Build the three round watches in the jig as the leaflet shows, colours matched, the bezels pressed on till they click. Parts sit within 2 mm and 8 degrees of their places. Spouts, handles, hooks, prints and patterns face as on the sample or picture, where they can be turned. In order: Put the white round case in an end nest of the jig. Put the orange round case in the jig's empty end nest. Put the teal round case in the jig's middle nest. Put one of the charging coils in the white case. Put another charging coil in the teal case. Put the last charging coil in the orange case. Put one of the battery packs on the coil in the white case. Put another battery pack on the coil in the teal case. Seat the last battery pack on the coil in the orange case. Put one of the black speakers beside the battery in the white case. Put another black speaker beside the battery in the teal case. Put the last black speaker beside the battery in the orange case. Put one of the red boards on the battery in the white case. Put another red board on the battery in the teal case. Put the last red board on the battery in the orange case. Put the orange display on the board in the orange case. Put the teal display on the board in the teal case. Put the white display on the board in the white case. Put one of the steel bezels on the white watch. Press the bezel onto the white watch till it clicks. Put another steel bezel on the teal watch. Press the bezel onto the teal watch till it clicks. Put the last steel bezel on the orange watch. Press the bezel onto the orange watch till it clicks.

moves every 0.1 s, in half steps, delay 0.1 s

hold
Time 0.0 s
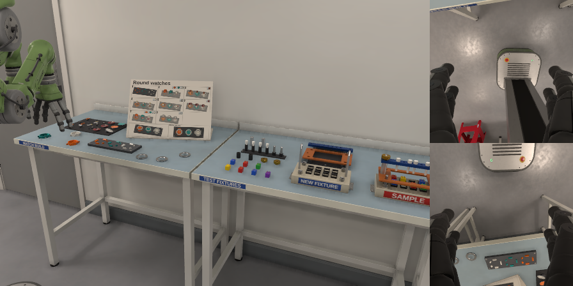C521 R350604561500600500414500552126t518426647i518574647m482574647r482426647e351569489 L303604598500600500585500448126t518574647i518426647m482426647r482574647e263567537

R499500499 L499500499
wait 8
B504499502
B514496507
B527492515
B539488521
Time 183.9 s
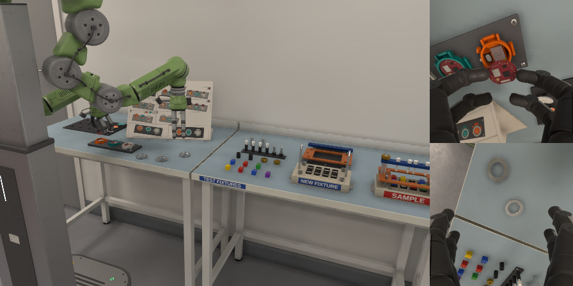C521 R462622601500600500491500600126t518426647i518574647m482574647r482426647e402578556 L369644646511598516426498567032t518525631i518477631m482480630r482519630e304600588

hold
hold
hold
L499502501497504500500
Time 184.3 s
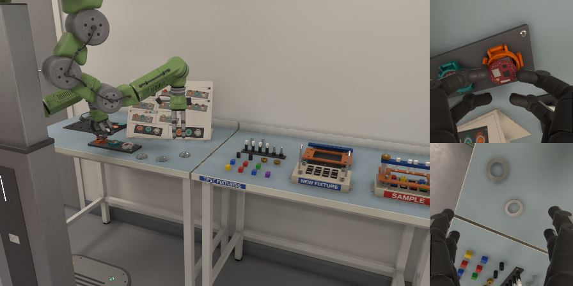C521 R462622601500600500491500600126t518426647i518574647m482574647r482426647e402578556 L369646644511598515426498567032t518525631i518477631m482480630r482519630e303600587

L499508501496506502500
L497512500496504502500
L497512500
hold
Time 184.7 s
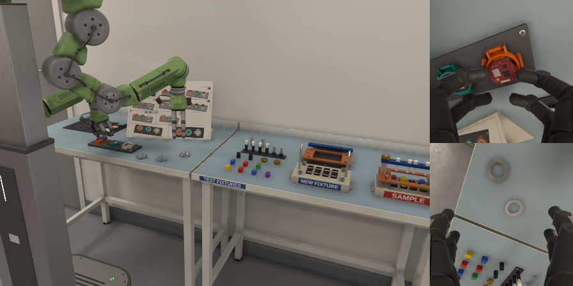C521 R462622601500600500491500600126t518426647i518574647m482574647r482426647e402578556 L369648645511599512428499569032t518525631i518477631m482480630r482519630e304600588

hold
hold
hold
L497500497
hold
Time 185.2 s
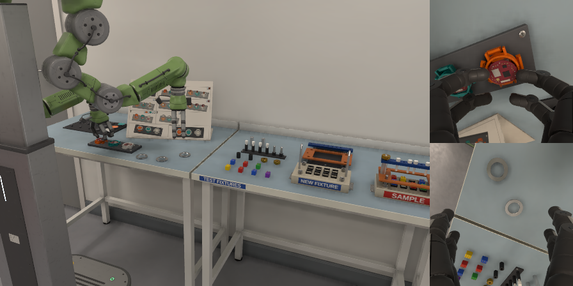C521 R462622601500600500491500600126t518426647i518574647m482574647r482426647e402578556 L369648645511599512428499569032t518525631i518477631m482480630r482519630e304600588

hold
L499498499
hold
Lt500499499i500502499
Lt500499500i500501500
Lt500501500i500499500
Lt500502500i500498500m500498500r500502500
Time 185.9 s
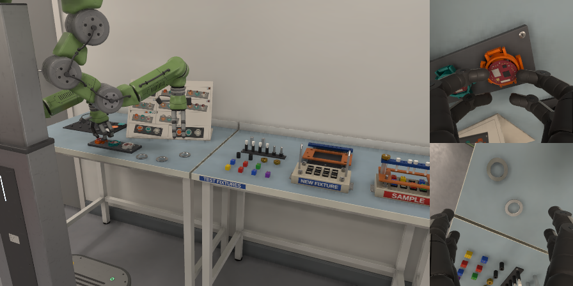C521 R462622601500600500491500600126t518426647i518574647m482574647r482426647e402578556 L368648645511599512428499569032t518525631i518477631m482480630r482519630e304600588

Lt500503500i500497500m500497500r500503500
Lt500505500i500494500m500492500r500509500
Li500494499m500492500r500509500
hold
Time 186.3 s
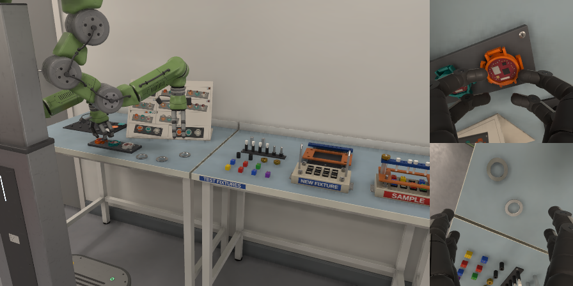C521 R462622601500600500491500600126t518426647i518574647m482574647r482426647e402578556 L368648645511599512428499569038t518529631i518474631m482477630r482523630e304600588

Lt500500499
Lt500499500
Lm500499500
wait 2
L497476503
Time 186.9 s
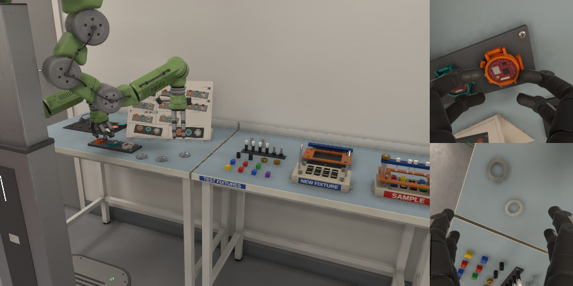C521 R462622601500600500491500600126t518426647i518574647m482574647r482426647e402578556 L368648645511599512428499569044t518530631i518470631m482470630r482530630e304600588

L493458510500498500500
L488462525496488502500
L483480539493476505500
L481492556492468506500
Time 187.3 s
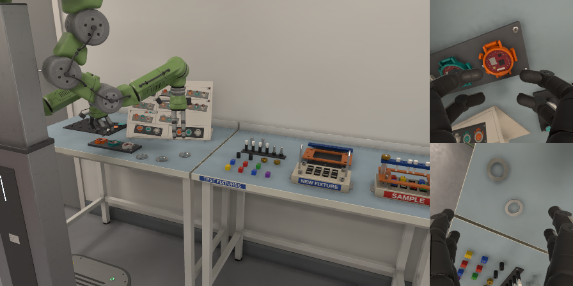C521 R462622601500600500491500600126t518426647i518574647m482574647r482426647e402578556 L367642648509599510424500565044t518530631i518470631m482470630r482530630e307599591

L482498570492466506500
L488498587492468506500
L498498596493472505500
L505498603493476505500
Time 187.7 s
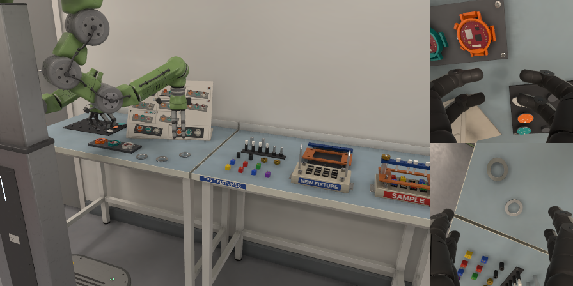C521 R462622601500600500491500600126t518426647i518574647m482574647r482426647e402578556 L364642664504600505411501546044t518530631i518470631m482470630r482530630e316597604

L508498603494478503500
L510502599494478503500
L508508589496480502500
L505522556499488501500
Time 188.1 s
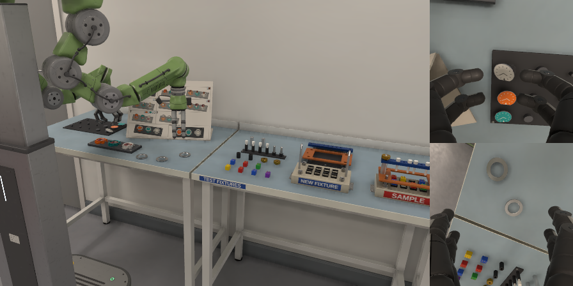C521 R462622601500600500491500600126t518426647i518574647m482574647r482426647e402578555 L365642683501600500405500532044t518530631i518470631m482470630r482530630e323591618

L502532524
L500526503
hold
hold
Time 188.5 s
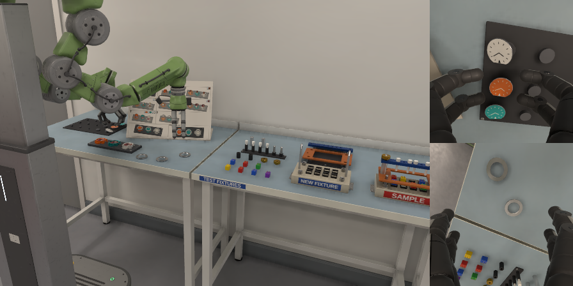C521 R462622601500600500491500600126t518426647i518574647m482574647r482426647e402578555 L366647691500600499404500527044t518530631i518470631m482470630r482530630e326588625

hold
L501512499501498499500
L501522499
L499524499
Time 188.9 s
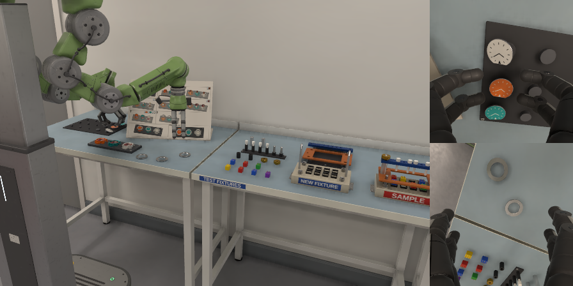C521 R462622601500600500491500600126t518426647i518574647m482574647r482426647e402578555 L366648691500600500404500527044t518530631i518470631m482470630r482530630e326589625

L499518499
L499510499
hold
hold
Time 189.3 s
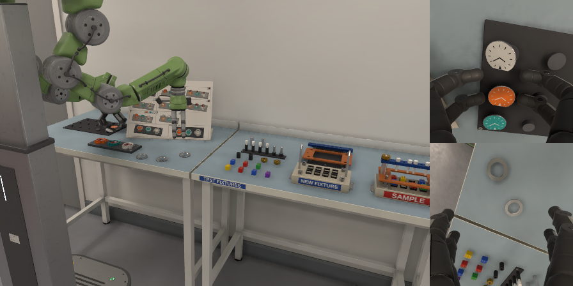C521 R462622601500600500491500600126t518426647i518574647m482574647r482426647e402578555 L366653691500600500404500526044t518530631i518470631m482470630r482530630e326589625

hold
Lt500494500i500505500m500505500r500495500
hold
Li500505500m500505500r500495500
Li500505500m500505500r500495500
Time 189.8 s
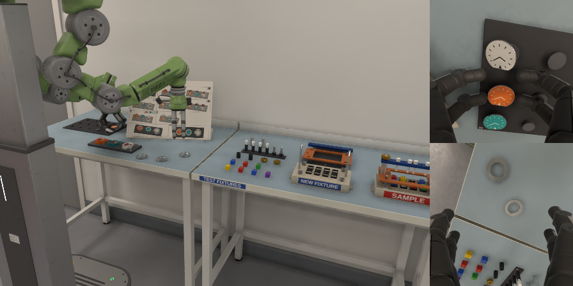C521 R462622601500600500491500600126t518426647i518574647m482574647r482426647e402578555 L366653691500600500403500526034t518524631i518474631m482474630r482525630e326589625

Lt500499500i500504500m500501500r500499500
Lt500498500m500499500r500501500
Lt500502499i500501499m500502499r500498499
Lt500500498i500504498m500506498r500494498
L499500499m500507498r500493498
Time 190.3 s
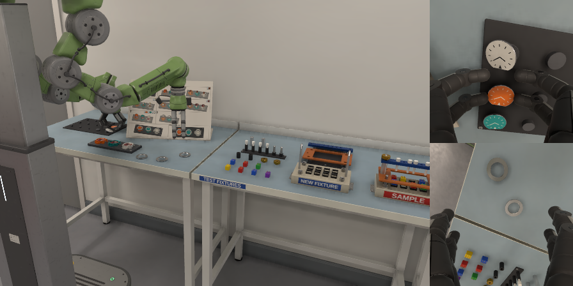C521 R462622601500600500491500600126t518426647i518574647m482574647r482426647e402578555 L366653691500600500403500526029t518524630i518479630m482475630r482524630e326589625

Lt500497499i500504499m500507498r500493498
Lt500498500
Lt500498500i500503499m500507498r500493498
Lm500508498r500492498
Lt500498499i500503499m500509497r500491497
Lt500500502i500495503m500502501r500498501
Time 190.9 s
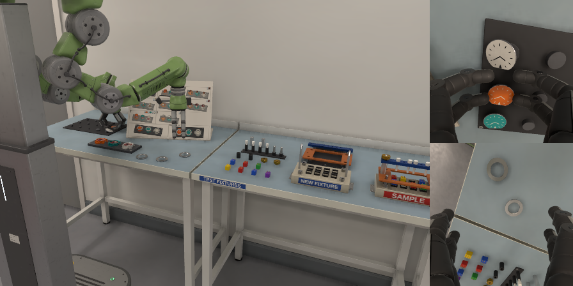C521 R462622601500600500491500600126t518426647i518574647m482574647r482426647e402578555 L366652691501600500403500526021t518521629i518484628m482476630r482524630e326589625

Lt500501502i500494503m500503501
hold
L497490497r500497500
L497466494m500503500
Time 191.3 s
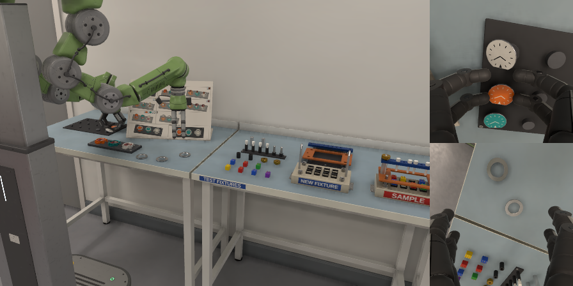C521 R462622601500600500491500600126t518426647i518574647m482574647r482426647e402578555 L366652691500600500403500526027t518522631i518479631m482477632r482524631e326589625

L498448479m500504499r500496499
L496450445r500496499
L494466415m500504498
L492482400m500505498r500495499
